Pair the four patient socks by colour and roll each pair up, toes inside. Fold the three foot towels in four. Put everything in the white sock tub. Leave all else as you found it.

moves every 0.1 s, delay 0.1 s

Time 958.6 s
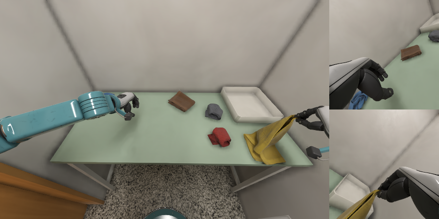C546 R624582316519576562522435572000t516541625i522552626m506542623e591608217 L465601342514597521483523404032t515476624i521430625m504430625e389562272 E495546

R492462510497496500500 L501500500498501495500
R492462510497496501500 L501500501498501495500
R491463510497496501500 L501500501497501495500
R490465510497496501500 L501499501497501494500
R489467509498496500500 L500499501497501494500
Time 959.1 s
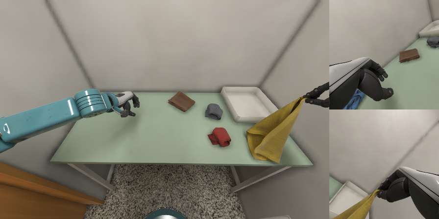C546 R620563321515579559518439577000t516541625i522552626m506542623e609598231 L466601342523596516483521404032t515476624i521430625m504430625e388562271 E495546

R488468509498496500500 L500500501498501493500
R487472509499496501500 L501499501498502493500
R487476509499496501500 L501499501497502493500
R487481509499496501500 L501499501497501493500
R486485509499496501500 L501500501497501493500
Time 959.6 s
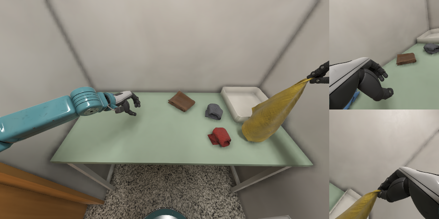C546 R613547325510581557513442580000t516541624i522552626m506542623e622583242 L467600342535593511483518403032t515476624i521430625m504430625e386562270 E495546

R482488508500496501500 L502500501497502493500
R478489509500495501500 L501499502496502492500
R474490509500494500500 L501499502496501491500
R472491509501494500500 L501499502496501491500
R468491509501494500500 L502499502496502491500e499498499
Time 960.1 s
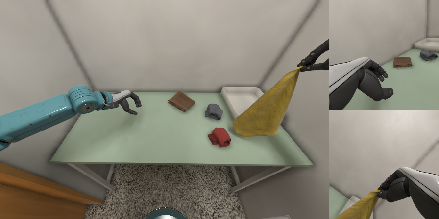C546 R603541330504582557507443582000t516541624i522552626m506542623e627572247 L468599343548588504483514403032t515476624i521430625m504430625e385562268 E495546

R466492509500494500500 L502499502496502490500
R464492509500494500500 L503500502496502490500
R463494509501494500500 L503501501496501490500
R465495508501494500500e504468509 L502500502496501490500
R467496507500495501500e496486521 L501499502496501491500
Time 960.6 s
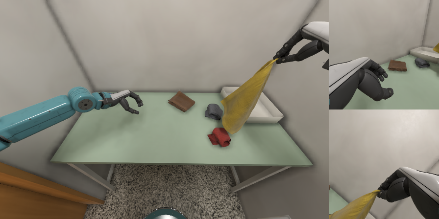C546 R585537335499582557498443582000t516541624i522552626m506542623e631556250 L470599344563578496482510402032t515476624i521430625m504430625e385563268 E495546

R466497507500495501500 L502499502496501491500
R465499507500494500500 L502500502496501491500
R465499506500494499500 L502501501496501491500
R466499506500495500500 L502500501497501492500
R467501506501496500500 L502501501497501492500
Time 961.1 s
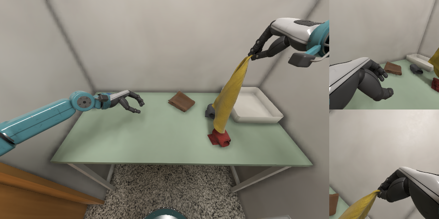C546 R567536339494582557490443581000t516541624i522552626m506542623e625555266 L471598344575566490481506402032t515476624i521430625m504430625e387566268 E495546

R468502506501496500500 L502500502497501491500
R467503505500496500500 L502500501497501492500
R467503505500496501500 L502500501497501492500
R467504505500497500500 L502500501497501492500
R468505505500497500500 L502501501497500492500
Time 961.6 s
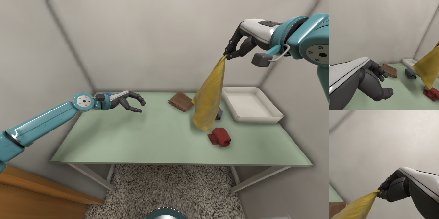C546 R549537342489582557485442580000t516541624i522552626m506542623e613559281 L472598345583553485480503402032t515476624i521430625m504430625e389572267 E495546

R467506504500496500500 L501500501497500492500
R467506504500496500500 L502500501497501492500
R469507503500497500500 L502500501497501493500
R472507503500498500500 L501501500497500494500
R478506502500498500500 L501500500498500495500e502503500
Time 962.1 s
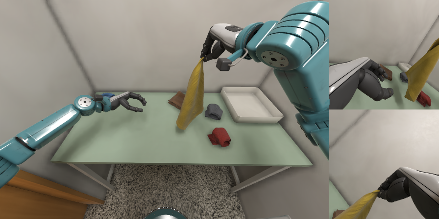C546 R532540344487582556480443579000t516541624i522552626m506542623e600561291 L474598345590540481479501402032t515476624i521430625m504430625e393578266 E495546

R484504501 L501500500499500496500
R491502501
R497501500
hold
hold
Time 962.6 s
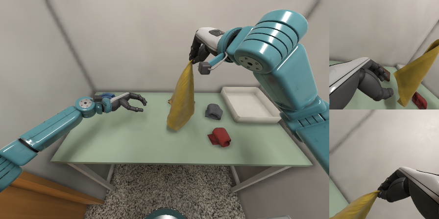C546 R525542345486582555479443579000t516541624i522552626m506542623e595562294 L474597345592534480479500402032t515476624i521430625m504430625e393579266 E495546

hold
hold
hold
hold
hold
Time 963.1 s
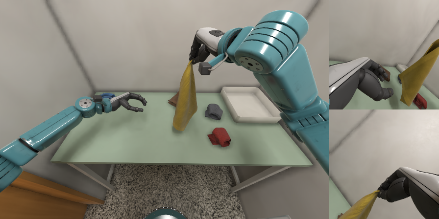C546 R525542344486582555479443579000t516541624i522552626m506542623e595562294 L474597345592535480479500402032t515476624i521430625m504430625e393579266 E495546

hold
hold
hold
hold
hold
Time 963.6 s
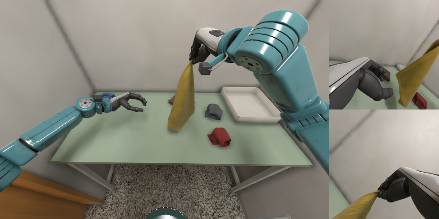C546 R525542344486582555479443579000t516541624i522552626m506542623e595562294 L474597345592535480479500402032t515476624i521430625m504430625e393579266 E495546

hold
hold
hold
hold
hold
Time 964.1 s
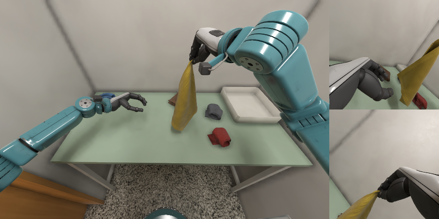C546 R525542344486582555479443579000t516541624i522552626m506542623e595562294 L474597345592535480479500402032t515476624i521430625m504430625e393579266 E495546

hold
hold
hold
hold
hold
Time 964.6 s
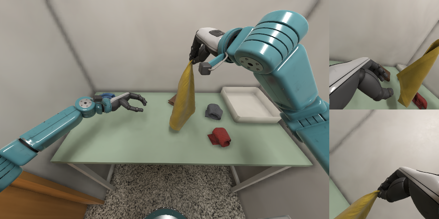C546 R525542344486582555479443579000t516541624i522552626m506542623e595562294 L474597345592535480479500402032t515476624i521430625m504430625e393579266 E495546

hold
hold
hold
hold
hold
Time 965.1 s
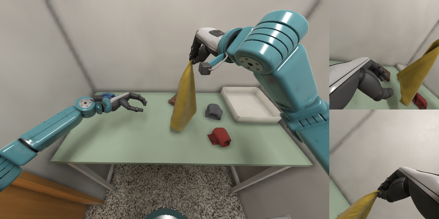C546 R525542344486582555479443579000t516541624i522552626m506542623e595562294 L474597345592535480479500402032t515476624i521430625m504430625e393579266 E495546

hold
hold
hold
hold
hold
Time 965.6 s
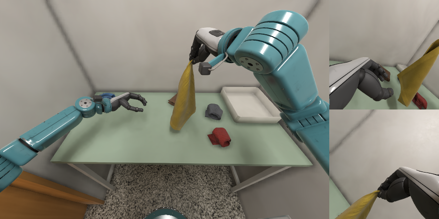C546 R525542344486582555479443579000t516541624i522552626m506542623e595562294 L474597345592535480479500402032t515476624i521430625m504430625e393579266 E495546

hold
hold
hold
hold
hold
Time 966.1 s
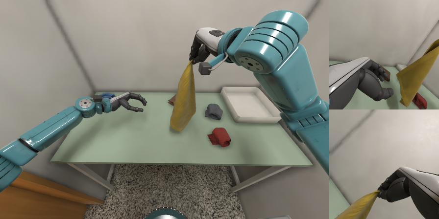C546 R525542344486582555479443579000t516541624i522552626m506542623e595562294 L474597345592535480479500402032t515476624i521430625m504430625e393579266 E495546

hold
hold
hold
hold
hold
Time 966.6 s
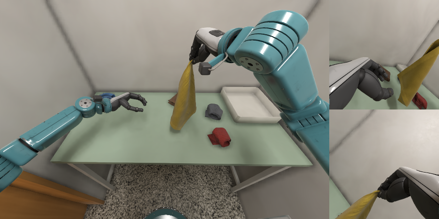C546 R525542344486582555479443579000t516541624i522552626m506542623e595562294 L474597345592535480479500402032t515476624i521430625m504430625e393579266 E495546

hold
hold
hold
hold
hold
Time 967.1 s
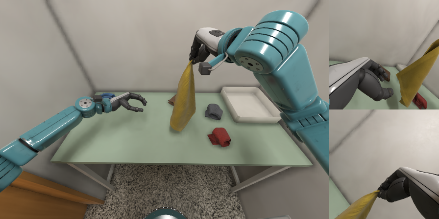C546 R525542344486582555479443579000t516541624i522552626m506542623e595562294 L474597345592535480479500402032t515476624i521430625m504430625e393579266 E495546

hold
hold
hold
hold
hold
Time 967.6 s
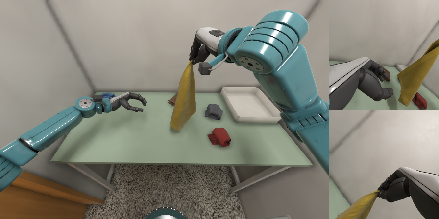C546 R525542344486582555479443579000t516541624i522552626m506542623e595562294 L474597345592535480479500402032t515476624i521430625m504430625e393579266 E495546

hold
hold
hold
hold
hold
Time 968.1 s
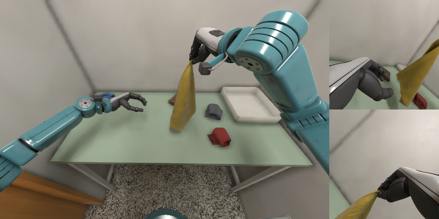C546 R525542344486582555479443579000t516541624i522552626m506542623e595562294 L474597345592535480479500402032t515476624i521430625m504430625e393579266 E495546

hold
hold
hold
hold
hold
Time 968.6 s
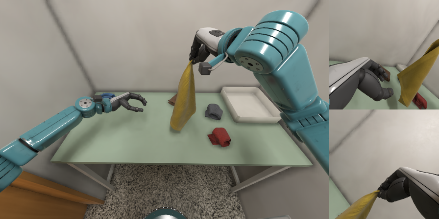C546 R525542344486582555479443579000t516541624i522552626m506542623e595562294 L474597345592535480479500402032t515476624i521430625m504430625e393579266 E495546

hold
hold
hold
hold
hold
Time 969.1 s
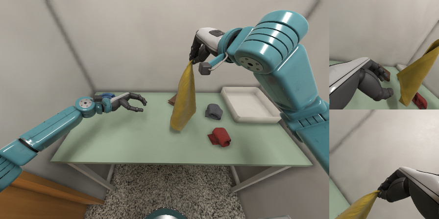C546 R525542344486582555479443579000t516541624i522552626m506542623e595562294 L474597345592535480479500402032t515476624i521430625m504430625e393579266 E495546

hold
hold
hold
hold
hold
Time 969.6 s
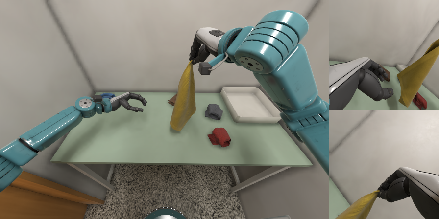C546 R525542344486582555479443579000t516541624i522552626m506542623e595562294 L474597345592535480479500402032t515476624i521430625m504430625e393579266 E495546

hold
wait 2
R500500500500498500500
R500500500500496500500
R501500501500494500500
R501499501500492501500
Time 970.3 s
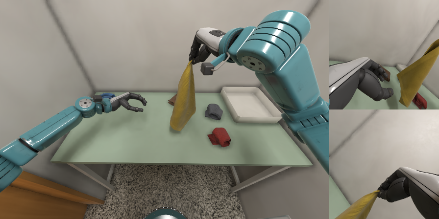C546 R525542344484582555476443578000t516541624i522552626m506542623e596562294 L474597345592535480479500402032t515476624i521430625m504430625e393579266 E495546

R501499500500490501500e513500492
R501499499500490500500
R501499500500489500500
R501500500500489500500
R501500500500489500500
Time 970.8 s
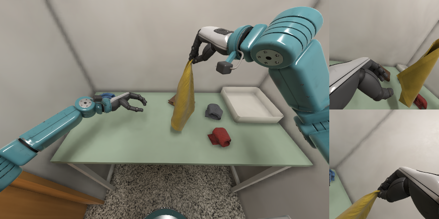C546 R525542344474582551462443573000t516541624i522552626m506542623e601563290 L474597345592535480479500402032t515476624i521430625m504430625e393579266 E495546

R501499500500489501500
R501499501500489501500
R500500501500489500500
R501499501500489500500
R501499500500489500500
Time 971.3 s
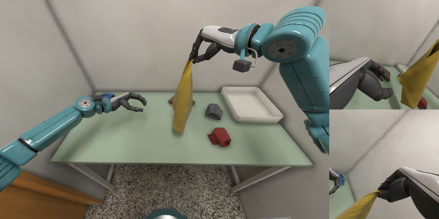C546 R525542344464582545449443564000t516541624i522552626m506542623e606563286 L474597345592535481479500402032t515476624i521430625m504430625e393579266 E495546

R501500500500489500500
R500500501500490501500
R500500501500490501500
R500500500500489500500
R501499500500489500500
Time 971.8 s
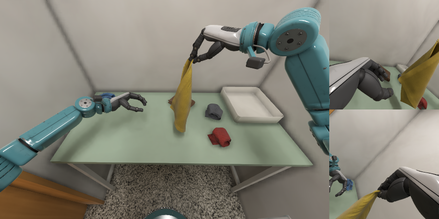C546 R525541344456582537438442553000t516541624i522552626m506542623e607563285 L474597345592535480479500402032t515476624i521430625m504430625e393579266 E495546

R500499501500489500500
R500499501500489500500
R500499500500489500500
R501500500500489500500
R500500501500489500500
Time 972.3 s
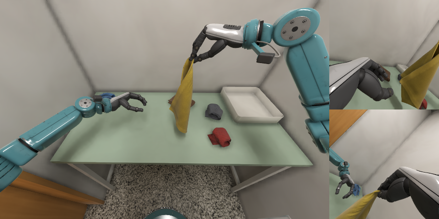C546 R525541344449582527428442539000t516541624i522552626m506542623e606563286 L474597345592535480479500402032t515476624i521430625m504430625e393579266 E495546

R500500501500489500500
R500499501500490500500
R500499500500490500500
R500499500500489500500
R500500501500489500500
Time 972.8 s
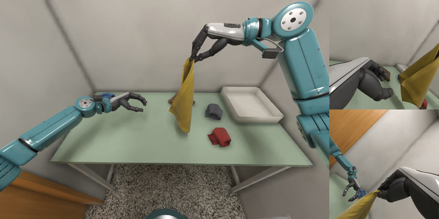C546 R524541344445582517422442524000t516541624i522552626m506542623e602563289 L474597345592535480479500402032t515476624i521430625m504430625e393579266 E495546

R500500501500489500500
R500500501500490500500
R500500501500491499500
R500500501500493499500
R500499500500496500500
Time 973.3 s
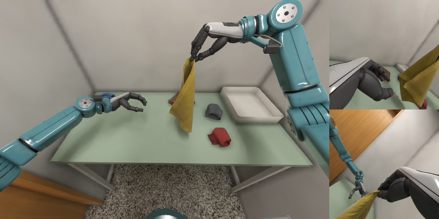C546 R524541344443582507419443509000t516541624i522552626m506542622e597562293 L474597345592535481479500402032t515476624i521430625m504430625e393579266 E495546

R500500500500498500500
hold
hold
hold
hold
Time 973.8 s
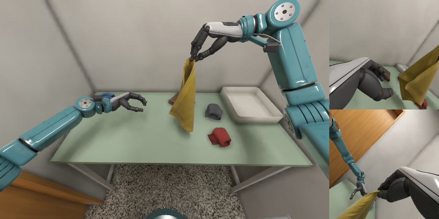C546 R524541344443582505418443507000t516541624i522552626m506542622e595561294 L474597345592535480479500402032t515476624i521430625m504430625e393579266 E495546

hold
hold
hold
hold
hold
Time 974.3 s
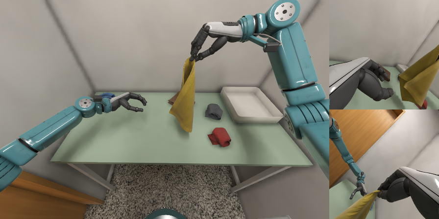C546 R524541344443582505418443507000t516541624i522552626m506542622e595561294 L474597345592535480479500402032t515476624i521430625m504430625e393579266 E495546

hold
hold
hold
hold
hold
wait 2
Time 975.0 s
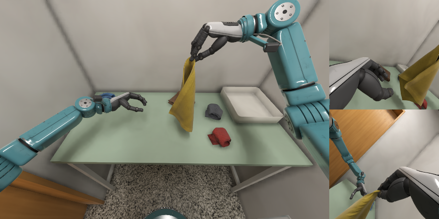C546 R524541344443582505418443507000t516541624i522552626m506542622e595561294 L474597345592535480479500402032t515476624i521430625m504430625e393579266 E495546

hold
L505500500500502500500
L510500501500504500500
L517500501500506501500
L522500501500507501500
L526501501501508501500
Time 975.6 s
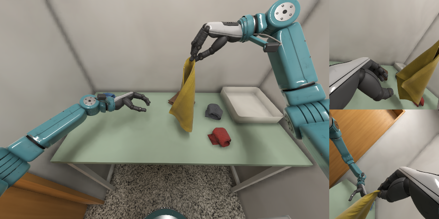C546 R524541344443582505418443507000t516541624i522552626m506542622e595561294 L479597345590535475473500404032t515476624i521430625m504430625e396579269 E495546

L528501501501508502500
L528502500500507502500
L527502500500506501500
L527503500500504500500
L526502499500503500500
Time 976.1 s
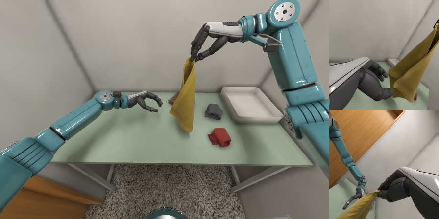C546 R524541344443582505418443507000t516541624i522552626m506542622e595561294 L493598345585537463461500408032t515476624i521430625m504430625e407579277 E495546

L525504497e512499506
L524507495
L522509492
L520509490
L514508491
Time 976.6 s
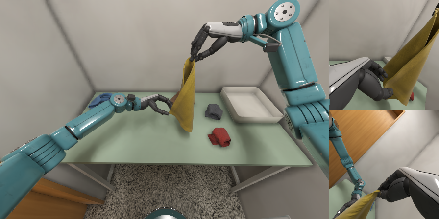C546 R524541344443582505418443507000t516541624i522552626m506542622e595561294 L506602342585537462459499409032t515476624i521430625m504430625e414581279 E495546

L510505494
L505503497
hold
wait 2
Lt500496500i500504500m500504500
hold
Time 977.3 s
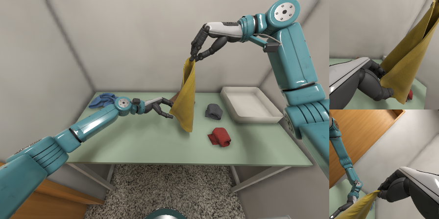C546 R524541344443582505418443507000t516541624i522552626m506542622e595561294 L509604340585537462459499409032t515476624i521430625m504430625e416582279 E495546

Lt500496500i500505500m500504500
Lt500496500i500505500m500504500
Li500505500m500504500
Lt500497500i500505500m500504500
Lt500497500i500505500m500504500
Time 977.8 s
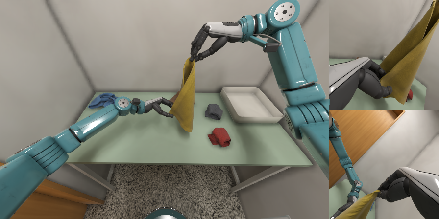C546 R524541344443582505418443507000t516541624i522552626m506542622e595561294 L509604340585537462459499409019t515471624i521437625m504436625e416582279 E495546

Lt500497500i500505500m500504500
Lt500497500i500505500m500504500
Lt500496500i500505500m500504500
Li500505500m500505500
Lt500496500i500506500m500505500
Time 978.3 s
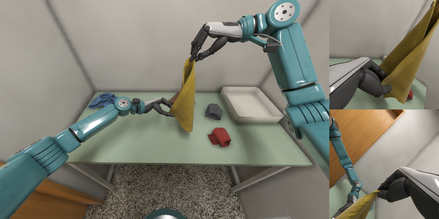C546 R524541344443582505418443507000t516541624i522552626m506542622e595561294 L509604340585537462459499409008t515466624i521444626m504442625e416582279 E495546

Lt500496500i500506499m500505500
Lt500496500i500506498m500505500
Lt500495500m500505500
Lt500499500m500505500
Lt501491497i499506498m500503498
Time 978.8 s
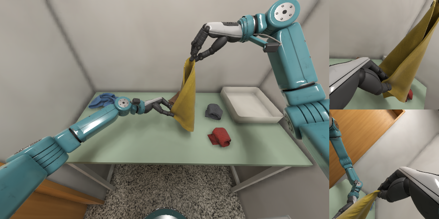C546 R524541344443582505418443507000t516541624i522552626m506542622e595561294 L509604340585537462459499409000t515464625i522449626m504449626e416582279 E495546

Lt502478492i498514495m500507496
Lt504467485i497521490m501510494
Lt504465483i496522489m501511494
Li496522489
hold
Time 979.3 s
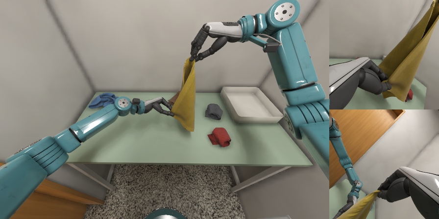C546 R524541344443582505418443507000t516541624i522552626m506542622e595561294 L509603340585537462459499409000t515463625i522451625m506451625e416582279 E495546

hold
hold
hold
hold
hold
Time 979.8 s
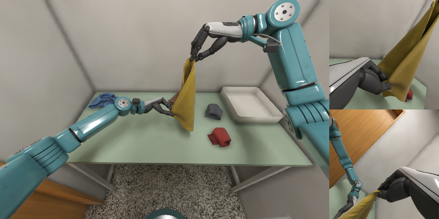C546 R524541344443582505418443507000t516541624i522552626m506542622e595561294 L509603340585537462459499409000t515463625i521451625m506451625e416582279 E495546

hold
hold
hold
R501500499499502500500 L497499499501500501500
R501501498499504499500 L493497499503499503500
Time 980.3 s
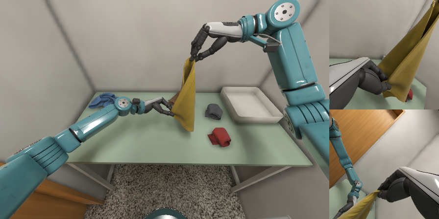C546 R524541344443582505418443507000t516541624i522552626m506542622e595561294 L509604340585537462459499409000t515463625i521451625m506451625e416582279 E495546

R502503496498506498500 L488494498504498505500
R503504495497508497500 L485492498505498506500
R504505494496510497500 L483490497505498507500
R504506494495511497500 L482489497505497508500
R505507494495512497500e517499488 L482488497506497509500
